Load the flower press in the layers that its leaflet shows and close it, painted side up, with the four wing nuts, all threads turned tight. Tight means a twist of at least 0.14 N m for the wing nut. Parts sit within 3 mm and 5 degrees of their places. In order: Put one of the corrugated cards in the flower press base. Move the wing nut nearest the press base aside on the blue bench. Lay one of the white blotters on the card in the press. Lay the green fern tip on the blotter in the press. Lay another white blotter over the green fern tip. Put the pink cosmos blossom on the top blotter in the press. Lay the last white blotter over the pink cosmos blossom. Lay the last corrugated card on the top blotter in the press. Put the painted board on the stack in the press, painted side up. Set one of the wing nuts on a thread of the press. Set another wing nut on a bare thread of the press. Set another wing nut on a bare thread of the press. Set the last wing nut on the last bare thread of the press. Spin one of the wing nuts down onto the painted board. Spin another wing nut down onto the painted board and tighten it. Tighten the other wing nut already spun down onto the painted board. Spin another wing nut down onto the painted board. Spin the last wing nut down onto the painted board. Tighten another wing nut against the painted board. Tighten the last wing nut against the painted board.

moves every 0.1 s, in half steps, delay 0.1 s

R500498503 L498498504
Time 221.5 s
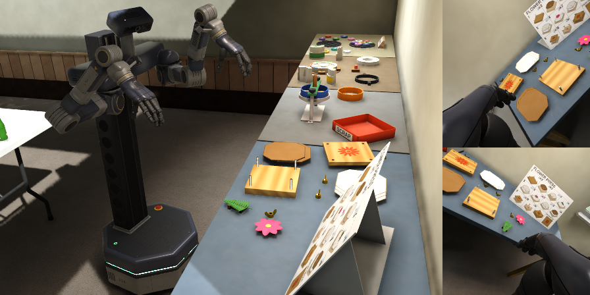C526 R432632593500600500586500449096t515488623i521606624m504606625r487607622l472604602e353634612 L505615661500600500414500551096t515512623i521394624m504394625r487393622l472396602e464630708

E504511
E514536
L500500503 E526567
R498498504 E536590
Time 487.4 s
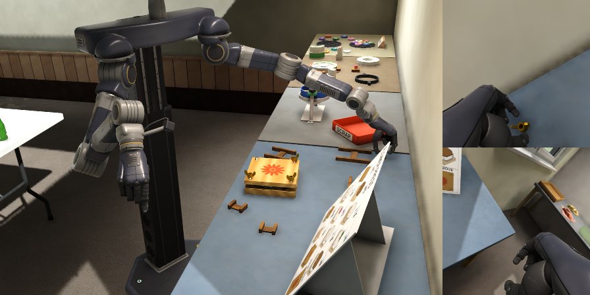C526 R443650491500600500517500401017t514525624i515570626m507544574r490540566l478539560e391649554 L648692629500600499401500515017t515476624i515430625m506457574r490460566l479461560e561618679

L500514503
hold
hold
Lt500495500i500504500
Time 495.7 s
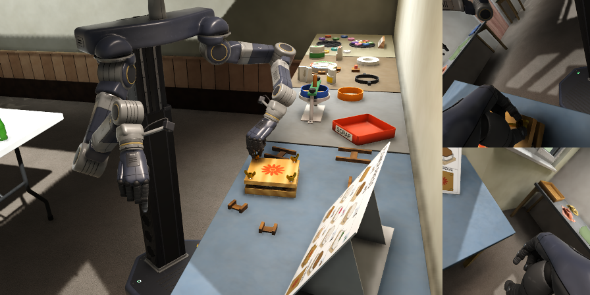C526 R443650491500600500517500401017t514525624i515570626m507544574r490540566l478539560e391649554 L524680612500600498586500552003t516465625i517440626m506455562r490458556l478458551e558612698

Lt501501500i500499500
Lt501502500i500497500
Lt501503500i500497500
Lt501505500i500495500m500500501r500500501l500500501
Lt499508500i499493500m500501505r500500503l501502503
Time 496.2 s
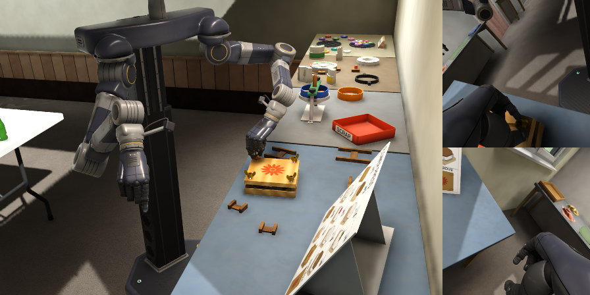C526 R443650491500600500517500401017t514525624i515570626m507544574r490540566l478539560e391649554 L524680612500600499586500552008t517468625i516437626m507455562r490458556l478458551e558612698

Lm500501506r500501503l501503504
Lt498504500m500500506r500502507l500501504
Lm500499504l500501502
Li500501500m500500502r500500504l500500502
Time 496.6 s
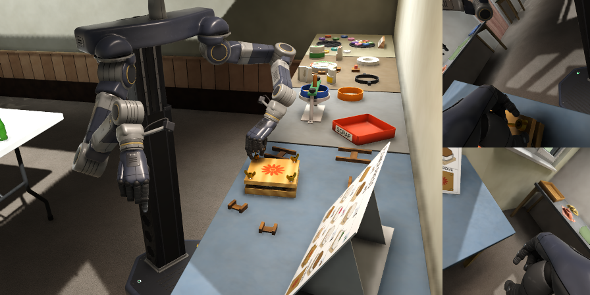C526 R443650491500600500517500401017t514525624i515570626m507544574r490540566l478539560e391649554 L524680612500600499586500552017t516475625i515430626m507455569r490459562l478460555e558612698

Lm500500502r500500502
Lm500500502r500500502l500500503
Ll500500502
Lm500500502
L500498503l501500501
L500492506
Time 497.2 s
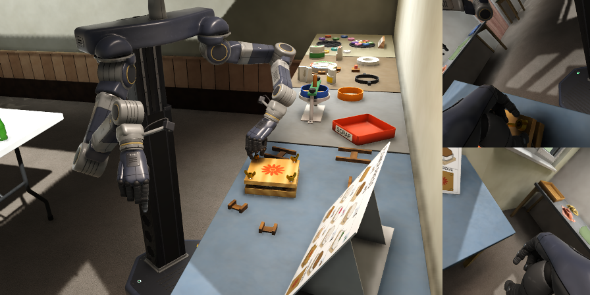C526 R443650491500600500517500401017t514525624i515570626m507544574r490540566l478539560e391649554 L524680612500600499586500552017t515476625i515431626m507455572r490460566l478461558e558612698

L502476513m500501501
L504464517
L506468521m500501501
L506478521
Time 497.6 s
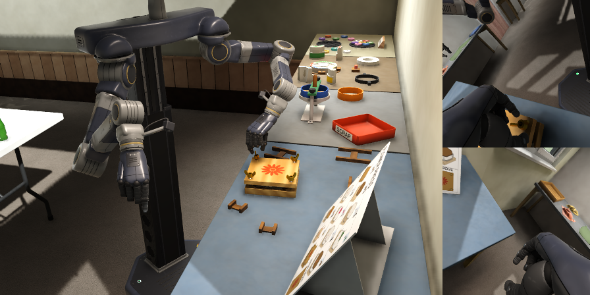C526 R443650491500600500517500401017t514525624i515570626m507544574r490540566l478539560e391649554 L525675615500600498586500551017t515476625i515431626m507456573r490460566l479461559e557610701

L502488513
L500496506
hold
L499500502501500498500
hold
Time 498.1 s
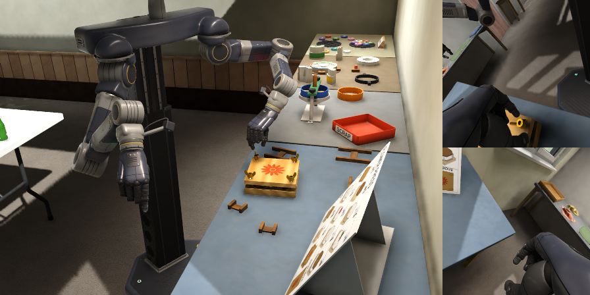C526 R443650491500600500517500401017t514525624i515570626m507544574r490540566l478539560e391649554 L526673617500600499586500552017t515476625i515431626m507457574r490460566l479461559e556609704

hold
Lt501500500i500498500
Lt520491499i500483500m499500509r500501503l500500501
Lt543471489i501459494m497483538r499499521l500501509
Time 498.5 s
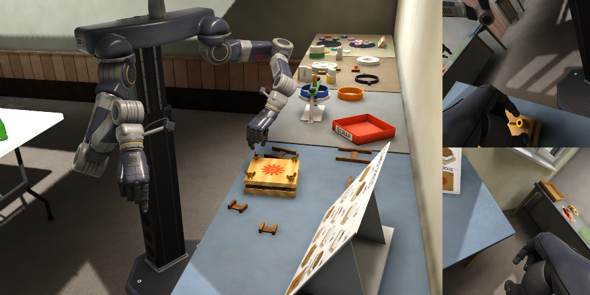C526 R443650491500600500517500401017t514525624i515570626m507544574r490540566l478539560e391649554 L526673617501600499586500551017t516476625i515430626m507457574r490460566l479461559e556608703

Lt550452474i507439480m496435550r496468551l495489534
Lt532440459i509444473m498400526r492415542l486451543
Lt498443457i508469481m500406491r493398509l478422520
Lt489464471i506489491l482431496
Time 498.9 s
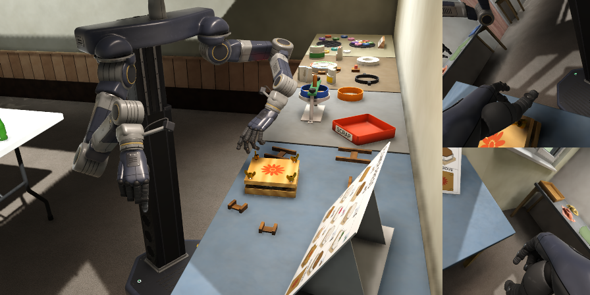C526 R443650491500600500517500401017t514525624i515570626m507544574r490540566l478539560e391649554 L526673617501600499586500552035t572423594i522365606m503380625r485409622l470437602e556608703

Lt490484486i503497497m501490492r500477488l493461483
Lt497500501i497512511m500514510l501488491
Lt497516511i491543525m500557520r502535518l503508506
Lt488531514i491575525m501593493r505580505l508546515
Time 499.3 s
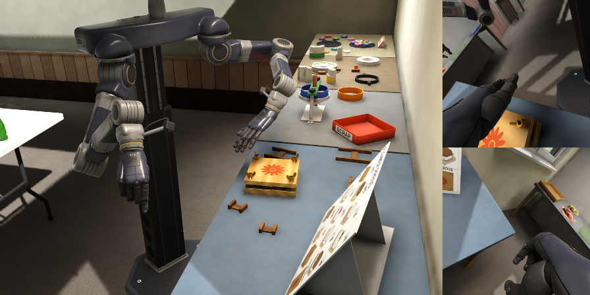C526 R443650491500600500517500401017t514525624i515570626m507544574r490540566l478539560e391649554 L526673617501600499586500552021t558399576i524366607m504360614r483364606l459381589e556608703

Lt475543507i496573513m502587461r506590471l516576493
Lt469542496i500552500m502550454r505563447l516567464
Lt476531493l516534460
Lt486516494i500509498m501503492l507505475
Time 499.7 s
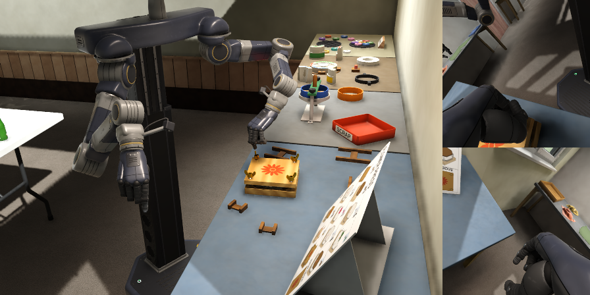C526 R443650491500600500517500401017t514525624i515570626m507544574r490540566l478539560e391649554 L526673617501600499586500552000t531444585i517445626m506455583r489459577l477460576e556608703

Lt495504497i500505499m500501494l499501492
Rt502500501i499501500 Lt498502499m500500495l500500496
Rt520507500i500511500m499498508r500500502 Lt499502499i500502499
Rt543528490i500539495m497515537r499503524l500500510
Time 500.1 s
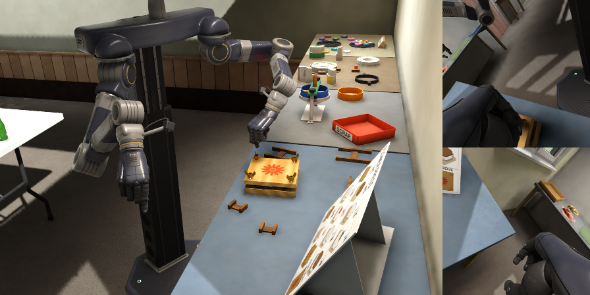C526 R443650491500600500517500401017t516525624i515570626m507544574r490540566l478539560e391649554 L526673617501600499586500552000t522454581i517452625m506457575r490460567l477461561e556608703

Rt550548474i504561481m495562550r495536552l495513534 Lt499501500
Rt533560459i510556476m498605521r493589540l485552542
Rt499558457i509532481m500592495r493596512l480580517
Rt487537471i508513490r497568484l484568496
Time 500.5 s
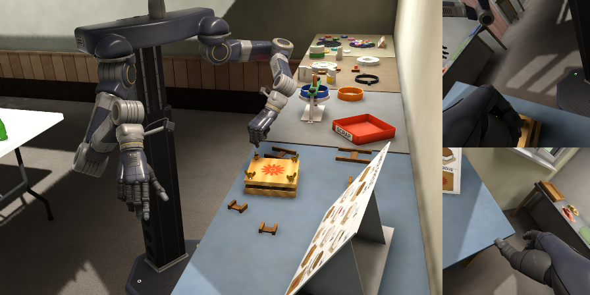C526 R443650491500600500517500401035t571577595i521632608m502621623r484596622l470565602e391649554 L526673617501600499586500552000t521456580i517452624m506456574r490460567l478461560e556608703

Rt490516487i503505495m502515488l492532488
Rt497498502i497489510m500494505r500507494l498507495
Rt498483511i491457525m499450520r501477513l500489507
Rt488469514i491425525m500407500r504425511l509455512
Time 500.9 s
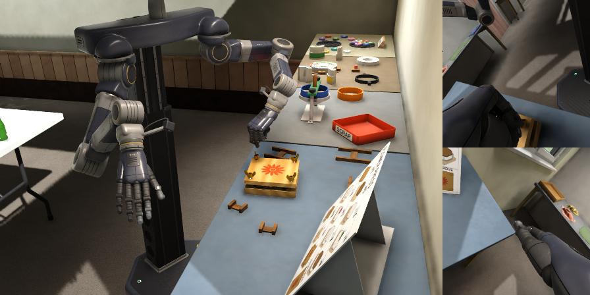C526 R443650491500600500517500401024t559601576i524634607m504645610r483640602l458616592e391649554 L526673617501600499586500552000t521456580i517452624m506456574r490460567l478461560e556608703

Rt475458507i496424512m502407462r507404475l518427488
Rt468458496i499452501r506428449l517436463
Rt477470493i501479497l515467460
Ri500495499l506495476
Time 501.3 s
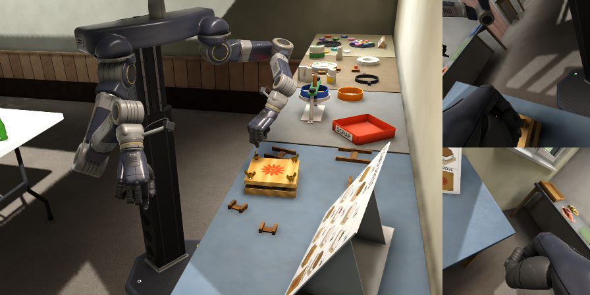C526 R443650491500600500517500401000t531556585i517555626m506544582r490541577l476540575e391649554 L526673617501600499586500552000t521456580i517452624m506456574r490460567l478461560e556608703

Rt494497498i500498500m500500495
R504500508500496500500t497498499i500497499l500501496 L501494498499500502500
R519504530496488499500t498498499i500496499r500500499l500500498 L509476489497498503500e505488494
R537508552494478498500t499498499 L521464476495494506500
